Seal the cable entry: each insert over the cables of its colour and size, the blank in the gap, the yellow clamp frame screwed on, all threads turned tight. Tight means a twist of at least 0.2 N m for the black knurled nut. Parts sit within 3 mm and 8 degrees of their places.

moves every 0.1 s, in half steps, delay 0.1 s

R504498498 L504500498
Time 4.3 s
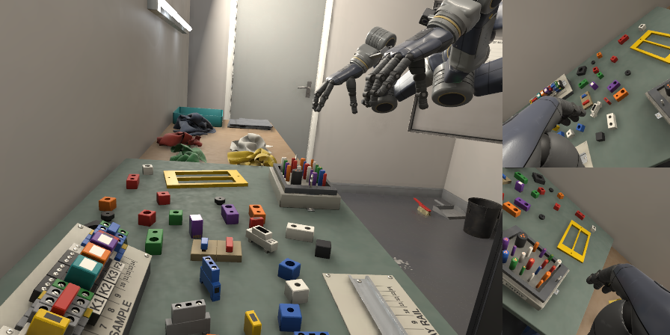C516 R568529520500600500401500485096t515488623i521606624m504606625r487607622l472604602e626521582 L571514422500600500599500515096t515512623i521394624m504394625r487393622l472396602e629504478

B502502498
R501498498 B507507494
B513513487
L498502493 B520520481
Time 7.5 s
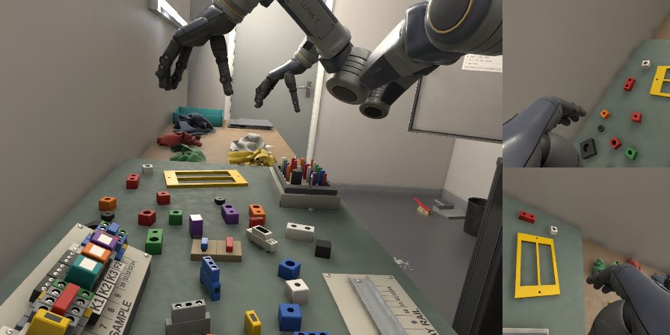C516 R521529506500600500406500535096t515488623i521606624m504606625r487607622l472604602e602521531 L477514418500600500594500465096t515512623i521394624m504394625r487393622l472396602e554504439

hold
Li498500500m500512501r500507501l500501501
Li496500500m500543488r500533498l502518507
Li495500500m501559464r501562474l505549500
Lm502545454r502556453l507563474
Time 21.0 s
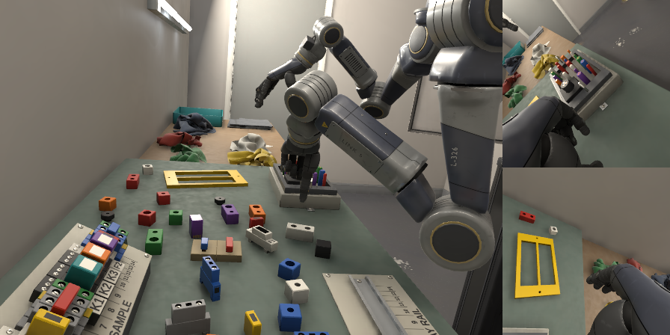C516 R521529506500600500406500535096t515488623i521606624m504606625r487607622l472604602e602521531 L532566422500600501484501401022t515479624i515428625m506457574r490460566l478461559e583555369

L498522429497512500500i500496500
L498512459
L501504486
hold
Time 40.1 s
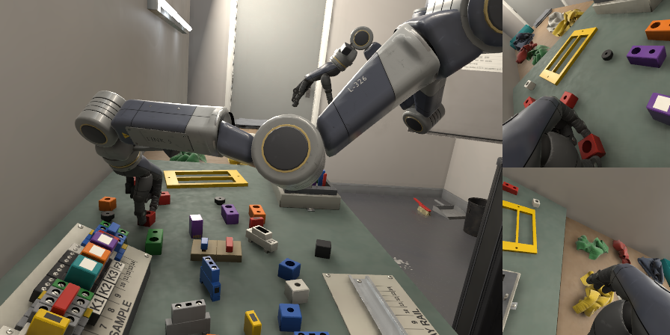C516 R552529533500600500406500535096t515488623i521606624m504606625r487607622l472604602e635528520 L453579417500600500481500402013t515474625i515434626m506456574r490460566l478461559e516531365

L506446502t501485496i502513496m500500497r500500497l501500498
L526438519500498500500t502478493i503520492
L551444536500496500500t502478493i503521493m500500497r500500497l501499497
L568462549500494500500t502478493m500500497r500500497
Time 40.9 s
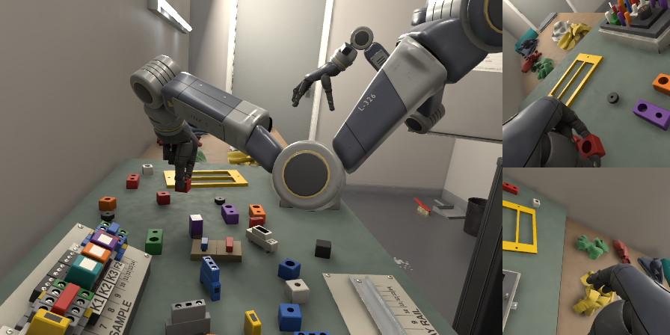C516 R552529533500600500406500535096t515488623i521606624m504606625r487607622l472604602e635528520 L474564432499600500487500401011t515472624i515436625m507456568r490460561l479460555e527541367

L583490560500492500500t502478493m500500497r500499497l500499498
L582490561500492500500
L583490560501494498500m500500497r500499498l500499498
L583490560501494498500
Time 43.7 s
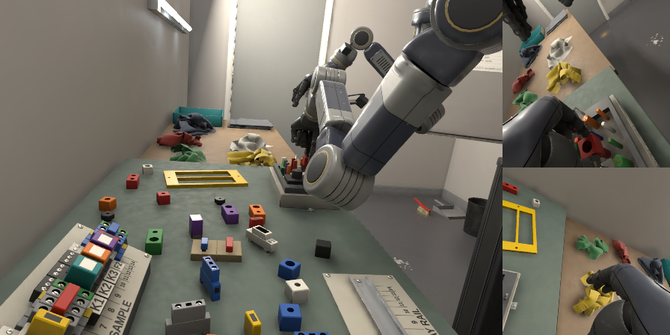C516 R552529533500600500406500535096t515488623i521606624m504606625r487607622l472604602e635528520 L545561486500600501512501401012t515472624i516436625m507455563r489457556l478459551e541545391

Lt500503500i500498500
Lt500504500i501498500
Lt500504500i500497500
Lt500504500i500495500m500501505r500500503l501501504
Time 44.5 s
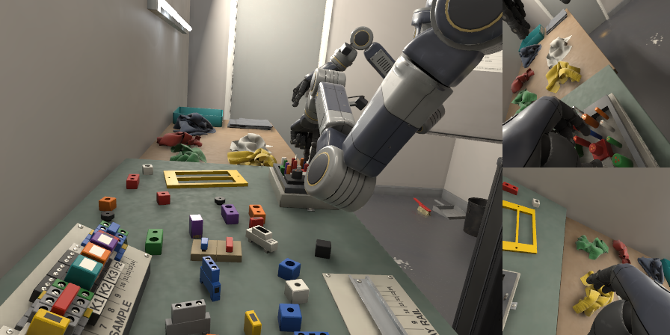C516 R552529533500600500406500535096t515488623i521606624m504606625r487607622l472604602e635528520 L545561486500600500512500401021t515478624i516428626m507456568r490459560l478460555e541546391

Lm500501504r500500502l500500502
Lr500500502
Lr500500502
Lm500500501r500500502l501500501
L500496497t500503500i499497500
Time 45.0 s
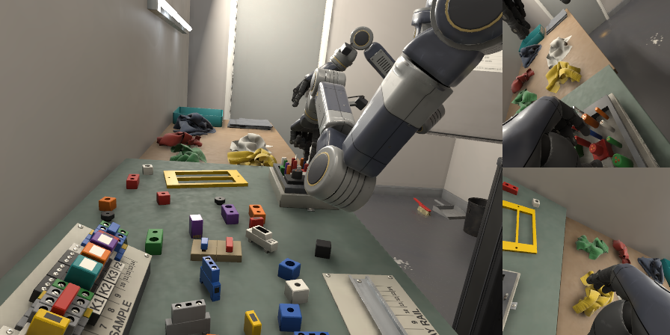C516 R552529533500600500406500535096t515488623i521606624m504606625r487607622l472604602e635528520 L545561486500600500512500401021t515479624i516428626m507457574r490459565l478460559e541546391

L486486489500498500500r500501501e486494499
L467476480500496500500
L441482468500494500500l500501501
L418494459500494500500i500499500
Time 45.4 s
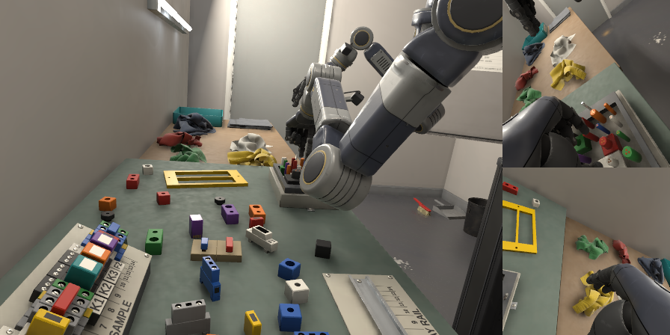C516 R552529533500600500406500535096t515488623i521606624m504606625r487607622l472604602e635528520 L537558483500600500515500401025t515481624i515425626m507457574r490460566l479461559e538545389

L409502455500492500500
L409506455500492500500
L409508455499492502500
L411510456499492502500
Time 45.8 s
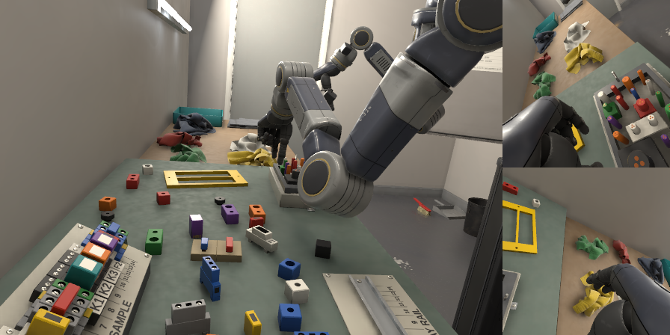C516 R552529533500600500406500535096t515488623i521606624m504606625r487607622l472604602e635528520 L520559475500600500520500402026t515482624i515425626m507457574r490460566l478461560e537546383

L411512456500490500500
L412512454500490500500
L409512455502492501500
L409514455502492501500
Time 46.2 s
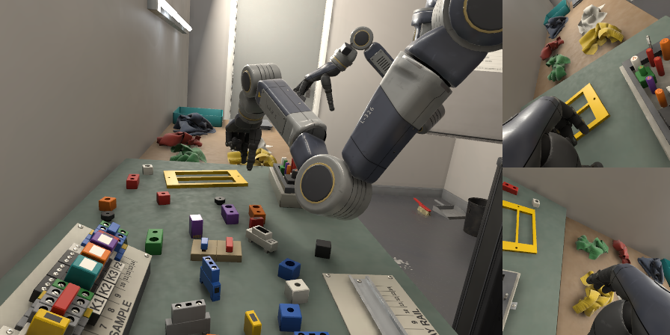C516 R552529533500600500406500535096t515488623i521606624m504606625r487607622l472604602e635528520 L497562464500600501527500404026t515482624i515425626m507457574r490460566l478461560e535545378

L411514456500492500500
L411512456499492502500
L412512454499492502500
L411512456500490500500
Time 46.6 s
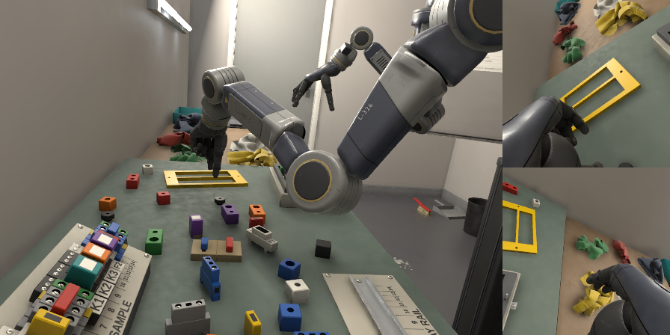C516 R552529533500600500406500535096t515488623i521606624m504606625r487607622l472604602e635528520 L479565456500600500532500405026t515482624i515425626m507457574r490460566l478461560e531544376

L411512456500490500500
L415512457502492501500
L430510463502494501500
L449508472499494502500
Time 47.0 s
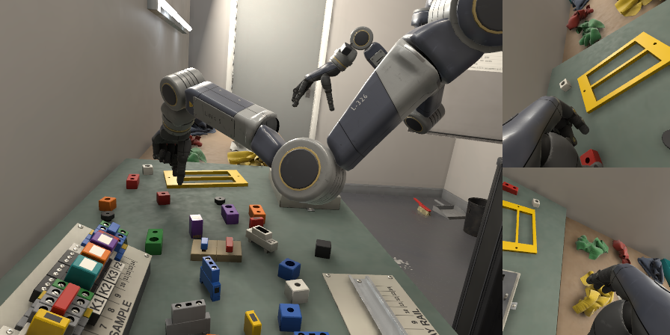C516 R552529533500600500406500535096t515488623i521606624m504606625r487607622l472604602e635528520 L460568447500600500538500408026t515482624i515425626m507457574r490460566l478461560e525539375

L472502484
hold
L501498498502500501500
hold
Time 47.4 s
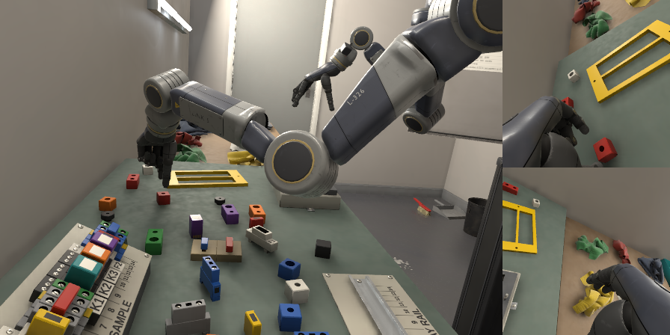C516 R552529533500600500406500535096t515488623i521606624m504606625r487607622l472604602e635528520 L455569445500600500540500408026t515482624i515425626m507457574r490460566l478461560e522537375

L502502497t500499500i500502500
L503516500t501494499i501507499m500500499r500500499l501499499
L506528502t500497500i500503500m499500500r500499500l501500500
L506532502t501494499i501506499m500500499r500500499l500500499
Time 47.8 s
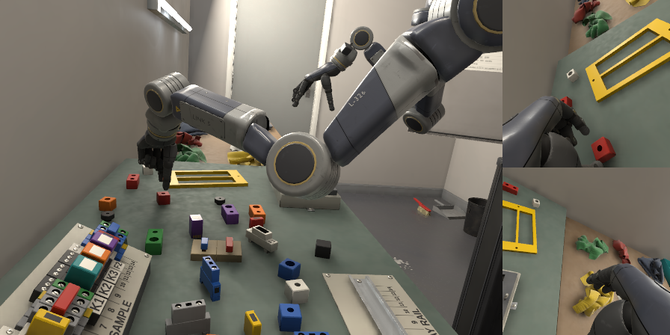C516 R552529533500600500406500535096t515488623i521606624m504606625r487607622l472604602e635528520 L455572445500600500540500408020t515478624i515429625m506457574r490460566l479461559e523538375

L503530500t500499500i500502500m500500501r500500501l500500501
L503528500t500497500i500505500l500499500
L501524498t499498501l501500500e501500496
L502514497i499504500
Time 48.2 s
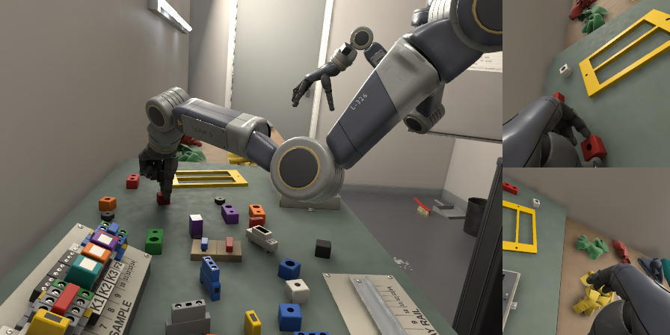C516 R552529533500600500406500535096t515488623i521606624m504606625r487607622l472604602e635528520 L455579446500600500540500408016t515475624i515433625m507457574r490460567l479461560e524539375

Lt500496500i500505500r500500499
Lt500495500i500505500
L501494498t500495499
L503470500t501488497i502511497m500500498r500500498l500500498
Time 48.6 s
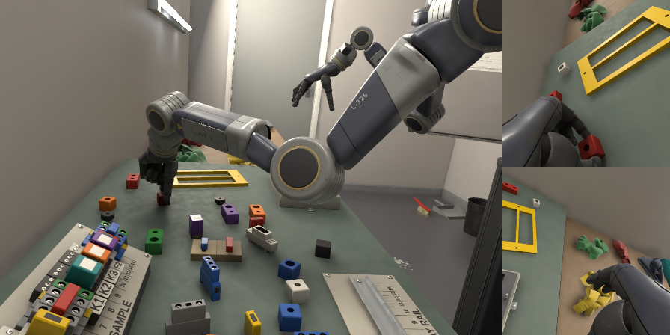C516 R552529533500600500406500535096t515488623i521606624m504606625r487607622l472604602e635528520 L455579445500600500540500408013t515474625i515435626m507457575r490460566l479461559e524539374

L512444501t502480494i503519493m500500497r500500497l500500497
L545444506500504500500t502479493i504521492m500500497
L582460514500508500500t502477493i504522492m500500497r500500497l501500497
L601474518500510500500m500500497r500500497
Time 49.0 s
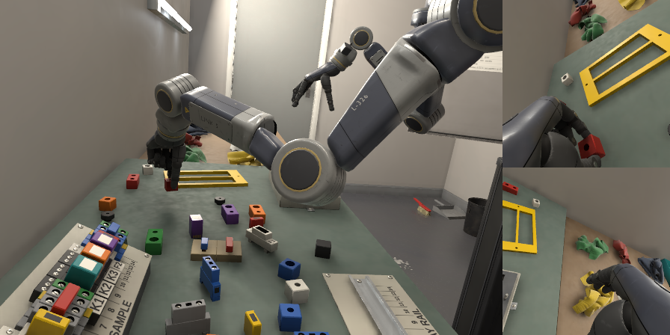C516 R552529533500600500406500535096t515488623i521606624m504606625r487607622l472604602e635528520 L465569447500600501538501407011t515472624i517436626m507457571r490460563l479461556e527541373

L606482519500512500500i502522492m500500497l501499498
L607486520498512499500m500500497r500500497l500500498
L606484522498512499500
L604484521501510498500t503477493m500500497r500499497l500500498
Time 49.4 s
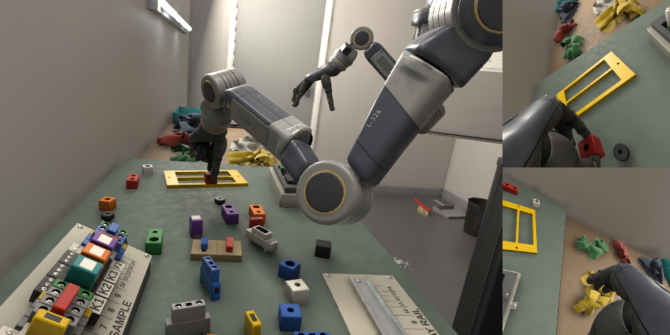C516 R552529533500600500406500535096t515488623i521606624m504606625r487607622l472604602e635528520 L488565452499600500529500404011t514472624i515436625m507457568r490460560l479461554e537547372

L606484519501510498500
L607484520500512500500m500500497
L606484519500512500500r500499498l500499499
L606486519498510499500
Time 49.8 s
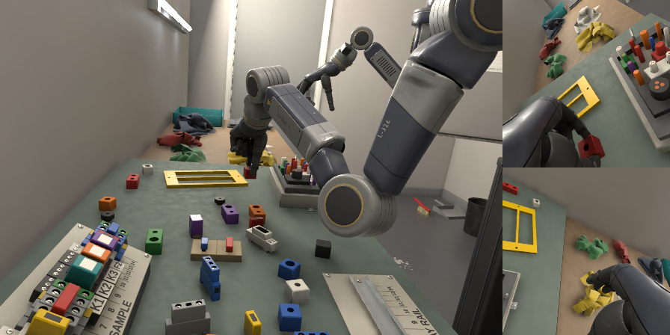C516 R552529533500600500406500535096t515488623i521606624m504606625r487607622l472604602e635528520 L511562456499600501522501402011t515472624i515436625m507457565r490459557l479460552e546551373

L604486521498510499500m500499498r499499499l500499499
L604484521501512498500
L606484519501512498500r499498499l500499499
L606484519500510500500e502500511
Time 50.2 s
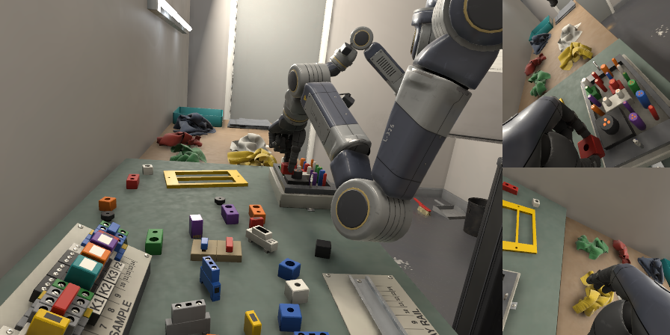C516 R552529533500600500406500535096t515488623i521606624m504606625r487607622l472604602e635528520 L534558461500600500514500401011t515472624i515436625m507456563r490458556l478459551e551552374

L601486518500510500500
L584492515500508500500
L563500510500506500500
L535502504501504498500
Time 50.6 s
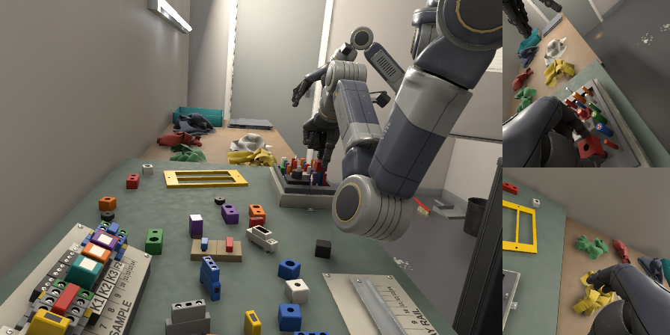C516 R552529533500600500406500535096t515488623i521606624m504606625r487607622l472604602e635528520 L551557464499600500508500400011t515472624i515436625m507456563r490457556l478458551e550552377

hold
hold
hold
L501500498
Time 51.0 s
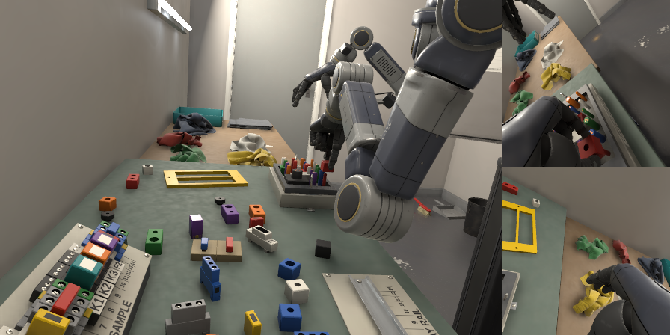C516 R552529533500600500406500535096t515488623i521606624m504606625r487607622l472604602e635528520 L554557465500600500507500400011t515472624i515436625m507456563r490457556l478458551e551552377

hold
hold
L501500498
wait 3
L500506503500502500500
L501512506500504500500
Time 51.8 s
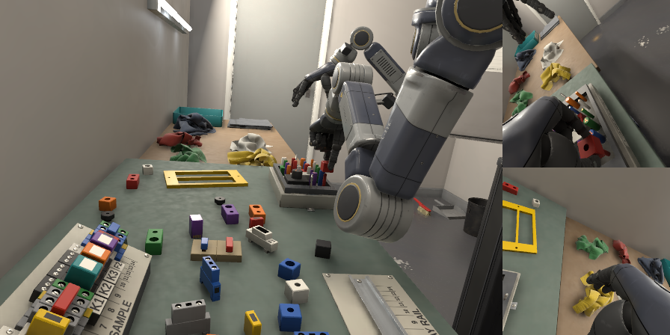C516 R552529533500600500406500535096t515488623i521606624m504606625r487607622l472604602e635528520 L554557465500600500507500400011t515472624i515436625m507456563r490457556l478458551e551552377

L500516503
L500518500t503483495i503516495m500499500
L501512498t501494499i501506499m500499500
Lt500501500i500499500m500501500
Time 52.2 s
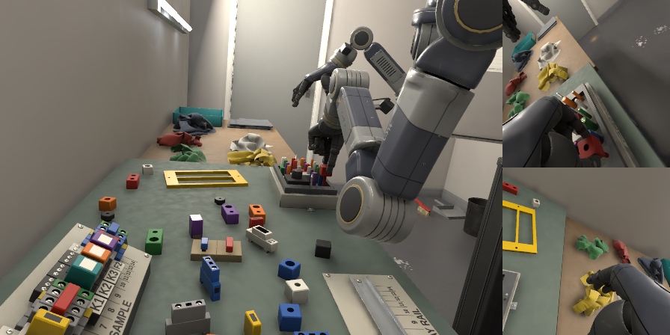C516 R552529533500600500406500535096t515488623i521606624m504606625r487607622l472604602e635528520 L554561466500600500505500400012t515472624i515436625m507455563r490457556l478458551e553553376

Lt499502500i499498500m500501500
Lt500503500i500497500
Lt500504500i500496500
Lt500505500i500493500m500501505r500502504l500501504
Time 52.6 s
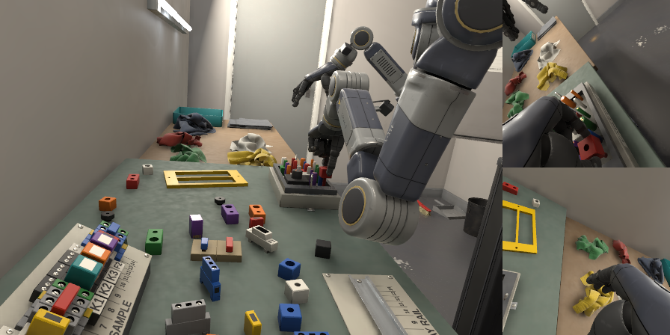C516 R552529533500600500406500535096t515488623i521606624m504606625r487607622l472604602e635528520 L554561466500600500505500400015t515475625i515433626m507456563r490457556l478458551e553553376

Lt500503500i500493500m500501508r500501504l500501503
Li500494500m499500509r500502507l501502506
Lm499500506r500500504l501501503
Li500501500m500499504r500500504
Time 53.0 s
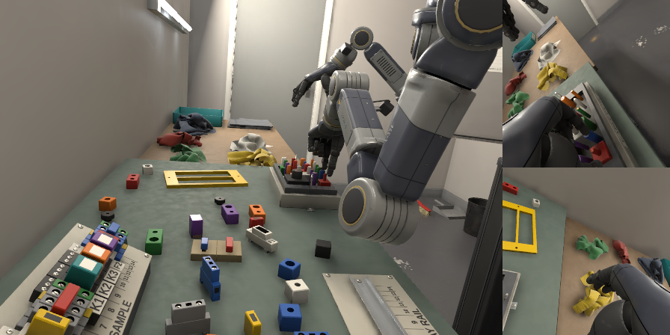C516 R552529533500600500406500535096t515488623i521606624m504606625r487607622l472604602e635528520 L554561466500600500505500400022t515479625i515426626m507457570r490459560l478460554e553553376

Lr500500502l500500502
Lr500500502
Li500502500m500500501r500500502
Ll501500502
Lr500501501
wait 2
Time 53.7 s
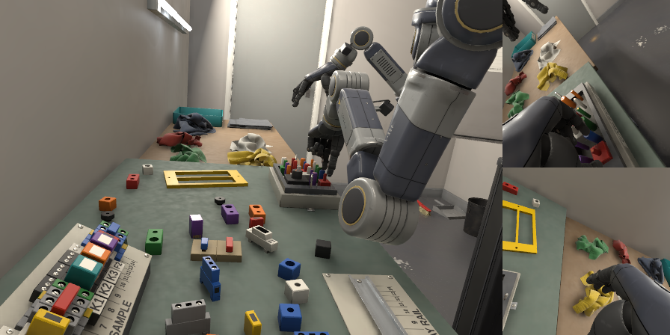C516 R552529533500600500406500535096t515488623i521606624m504606625r487607622l472604602e635528520 L554561466500600500505500400022t515479625i515427626m507457574r490460566l479461559e553553376

L501498496
hold
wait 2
L486486485t501507500i500493500
L469472472t501516500i500484500
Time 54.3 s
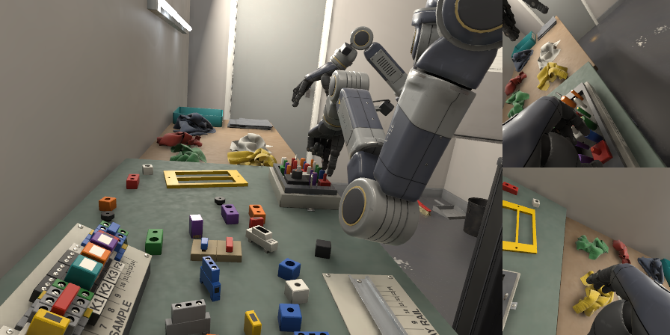C516 R552529533500600500406500535096t515488623i521606624m504606625r487607622l472604602e635528520 L554561466500600500505500400022t515479625i515428626m507457574r490460566l479461559e553553376

L448476453500498500500t500516500i500484500
L430488437
L422494431500498500500
L420494430500496500500
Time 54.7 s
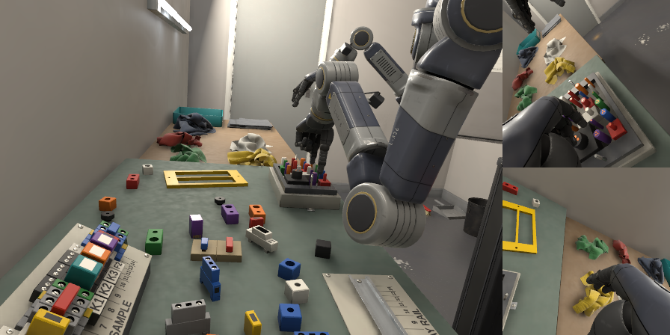C516 R552529533500600500406500535096t515488623i521606624m504606625r487607622l472604602e635528520 L540557455500600501506501400046t515495625i515411626m507456574r490460566l479461559e556554371

L422494431
L422494431499498502500
L422494431499498502500
L420494430
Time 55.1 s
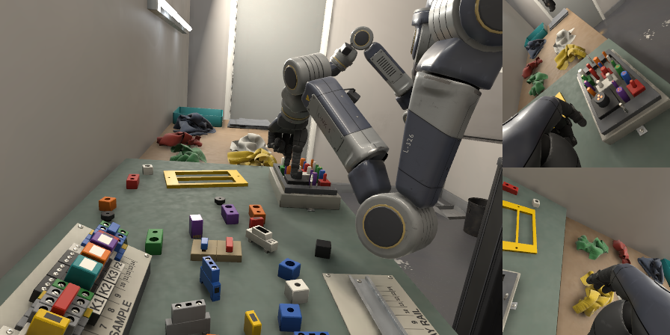C516 R552529533500600500406500535096t515488623i521606624m504606625r487607622l472604602e635528520 L522556441500600501509501400047t515496625i515411626m507456574r490460566l479461559e557554368

L420494430500496500500
L422494431
L422494431
L422494431497498500500e455484476
